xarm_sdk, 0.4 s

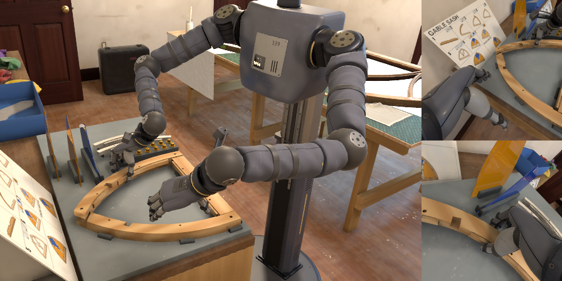R 536 -211 48, 15 7 -99, 30 -95 -2, 36, tips 18 20 126, 21 71 127, 4 70 127, -10 40 66, -22 39 59. L 610 197 194, -30 -22 -93, -66 75 4, 96, tips 15 12 123, 21 -106 124, 4 -106 125, -13 -107 122, -28 -104 102. Base. Camera 1055 768 761, -60 -65 -47, -75 66 3
right.set_servo_cartesian([536.0, -210.6, 47.7, -178.5, -9.7, 17.5])
right.set_gripper_position(317)
right.move_thumb(18.4, 19.6, 126.1)
right.move_index(20.7, 71.1, 126.5)
right.move_middle(4.1, 69.8, 126.9)
right.move_ring(-10.2, 40.0, 66.1)
right.move_little(-21.7, 38.7, 59.4)
left.set_servo_cartesian([610.3, 197.0, 194.3, 177.8, -21.9, -138.2])
left.set_gripper_position(850)
left.move_thumb(15.1, 12.0, 123.1)
left.move_index(21.1, -105.7, 124.2)
left.move_middle(4.0, -106.2, 125.3)
left.move_ring(-12.5, -106.9, 121.5)
left.move_little(-28.1, -104.4, 102.2)
base.move(0.0, 0.0, 0.0)

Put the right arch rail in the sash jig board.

right.set_servo_cartesian([535.1, -211.0, 51.9, -179.5, -8.5, 17.7])
right.set_gripper_position(186)
right.move_thumb(18.1, 43.5, 120.9)
right.move_index(20.5, 58.6, 124.2)
right.move_middle(4.7, 56.3, 122.1)
right.move_ring(-10.4, 39.9, 66.8)
right.move_little(-21.4, 38.7, 59.3)
left.set_servo_cartesian([611.3, 196.9, 193.7, 177.7, -22.0, -138.2])
